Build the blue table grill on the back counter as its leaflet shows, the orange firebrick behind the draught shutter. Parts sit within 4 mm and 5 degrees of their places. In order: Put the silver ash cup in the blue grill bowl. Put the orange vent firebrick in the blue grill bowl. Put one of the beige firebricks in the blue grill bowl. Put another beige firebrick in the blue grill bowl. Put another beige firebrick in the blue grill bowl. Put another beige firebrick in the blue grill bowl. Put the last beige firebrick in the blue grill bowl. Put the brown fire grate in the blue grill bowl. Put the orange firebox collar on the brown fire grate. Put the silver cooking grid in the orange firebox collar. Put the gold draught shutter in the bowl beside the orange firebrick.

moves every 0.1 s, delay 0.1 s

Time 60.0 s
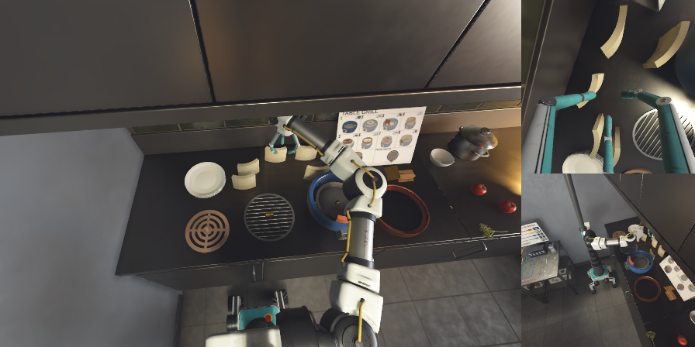C556 R520697422498599511499511401055t500466700i530517700m471517700e568641337 E494556

R484516521
R494513509
R499506502
hold
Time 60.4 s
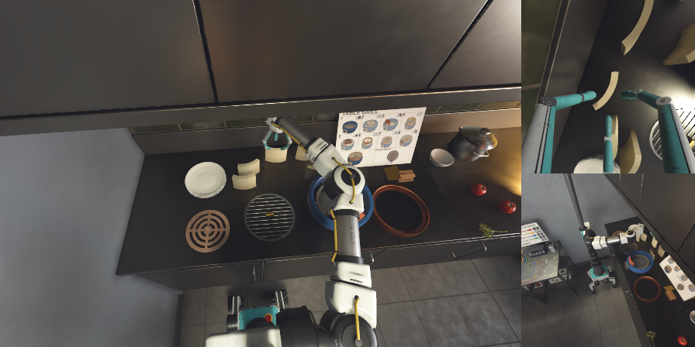C556 R516702428498599513497513401055t500466700i530517700m471517700e561644338 E494556

hold
hold
hold
hold
R501508499t500505500i495497500m505497500
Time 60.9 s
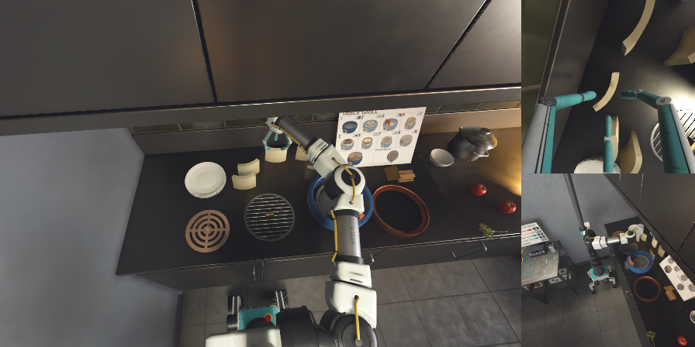C556 R516702429498599514497514401055t500466700i530517700m471517700e562644338 E494556

R503516499499500500500
R503523499t500502499i497499499m502499499
R502524499t500507499i491495498m508495498
R500523498t500501500i499500500m501500500
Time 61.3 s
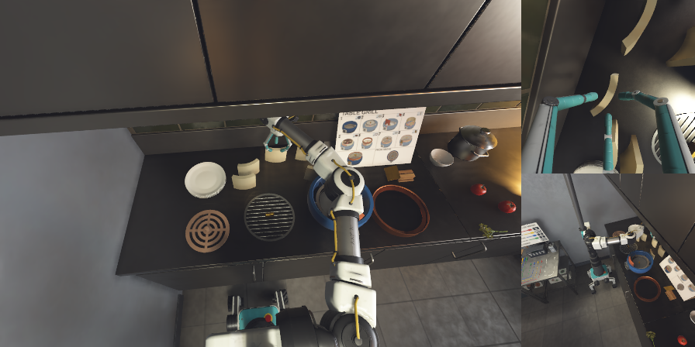C556 R517709429498599513497512401042t500472699i523513699m477513699e562647338 E494556

R499520498m499501501
R499513499i504502501
hold
Rm499500500
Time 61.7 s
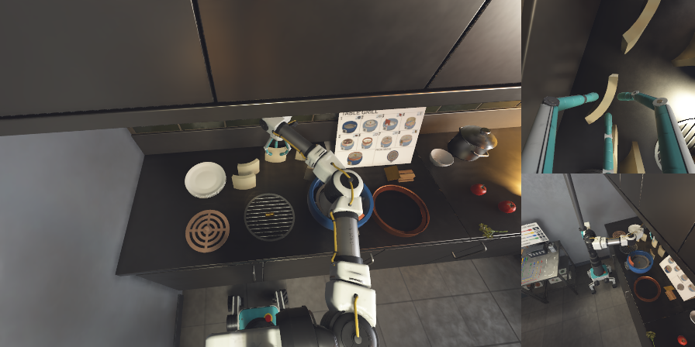C556 R517714429498599513497512401043t500471699i524514700m476514700e563650338 E494556

hold
hold
R499499498t500505500i495497500m505497500
R499500498t500511500i490494500m510494500
Rt500512500i489494500m511494500
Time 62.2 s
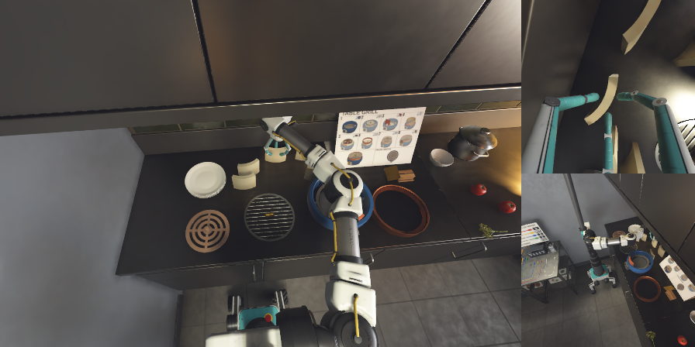C556 R517714429498599513497513401032t500477699i519511700m481511700e563651338 E494556

Rt500512500i490495500m510494500
Rt500506498i491495497m508495497
Rt500517492i479486489m521487489
Rt500528487i468479481m533480481
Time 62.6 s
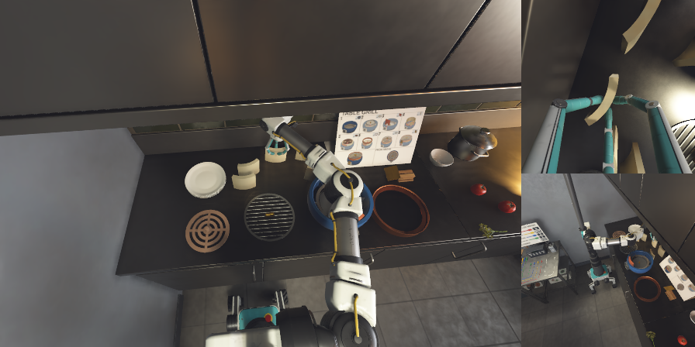C556 R517715429498599513497512401012t500483699i507507697m492507697e563651338 E494556

Rt500529487i470480482m530480482
R499496498t500531487i471479483m529479483
R499493498i471478482
R499484499
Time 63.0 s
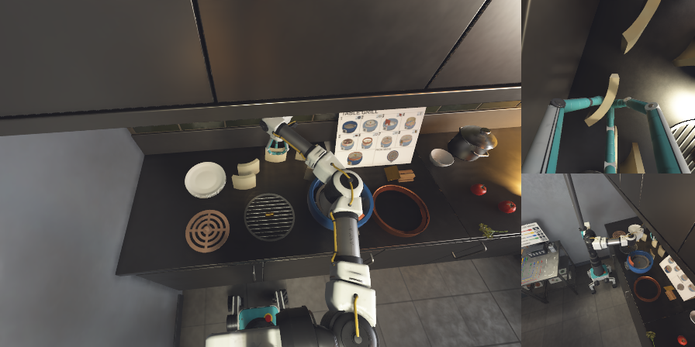C556 R517715428498599512497512401008t500485698i504508696m496508696e563651338 E494556

R500474497500501500500
R503461493500506500500
R507452486499512501500e508477496
R516449476498525502500e523477492
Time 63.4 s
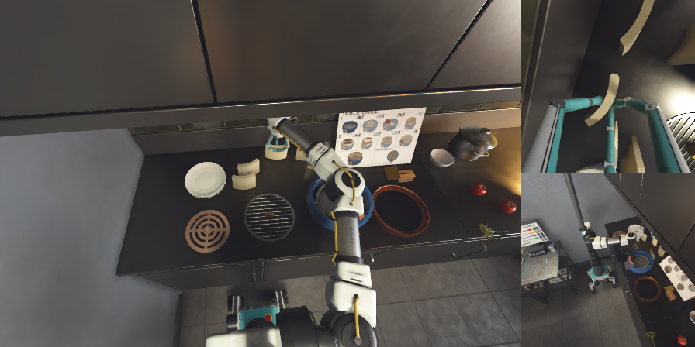C556 R518704427498599512491512401008t500485698i504508696m496507696e564646337 E494556

R523452465497537503500e536479488
R529457458497545504500e544483486
R531459455497549504500e545484483
R532463453497550504500e544486482
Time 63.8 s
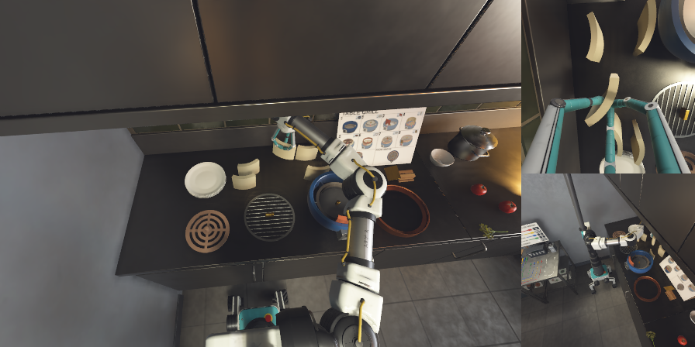C556 R527690415499599510447508416008t500485698i504507696m496507696e579639333 E494556

R532467451496550503500e542488480
R534474449496550503500e545487475
R536479448496550502500e546482470
R537484446497551502500e547485467
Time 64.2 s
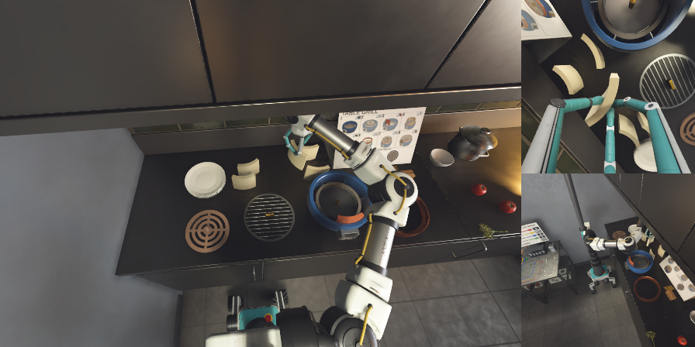C556 R539680399500600507409503459008t500485698i504507696m496507696e594634324 E494556

R537486445497551502500e545492467
R536489446497550501500e543498466
R535490449497547501500e538498467
R528492458497538501500
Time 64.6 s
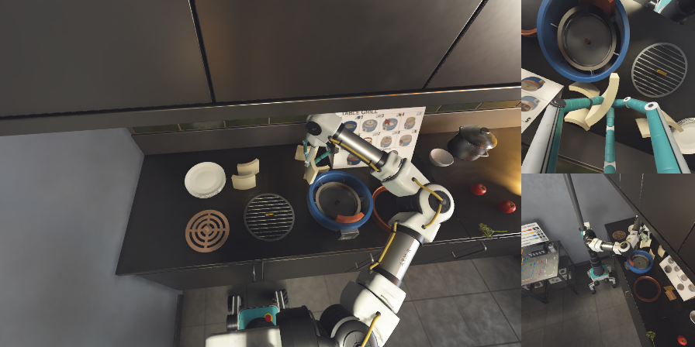C556 R551677381502600504401501515008t500485698i504507696m496507696e609632313 E494556

R521494468498529500500
R511495481498517500500
hold
R500497496
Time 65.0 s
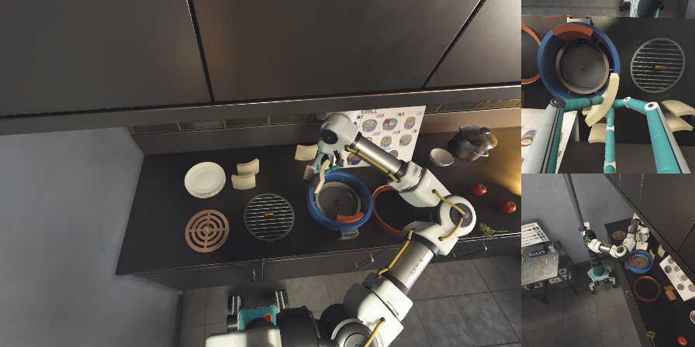C556 R557676373502600502408501540008t500485698i504507696m496507696e614631307 E494556

hold
hold
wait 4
R500508500500500498500
R501519502499501496500
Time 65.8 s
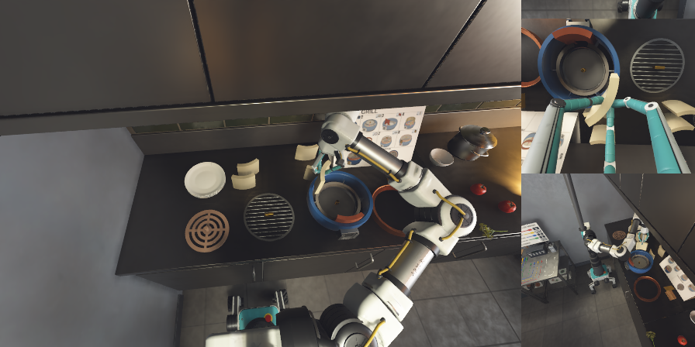C556 R557676373502600501409501540008t500485698i504507696m496507696e614631308 E494556

R501531502499501496500
R499537501
R499534499
R499528498
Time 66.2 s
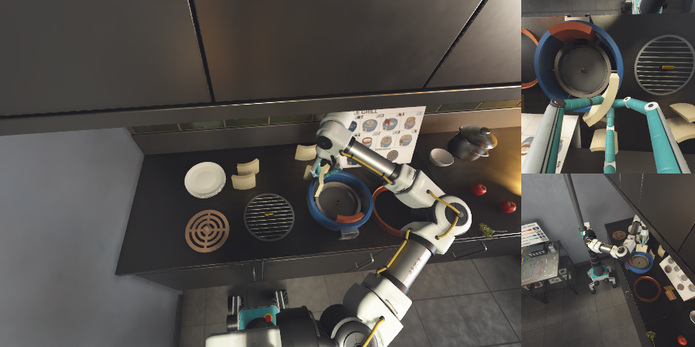C556 R558687374506600500409505541008t500485698i504507696m496507696e615636308 E494556

R498516498
R498507499
hold
hold
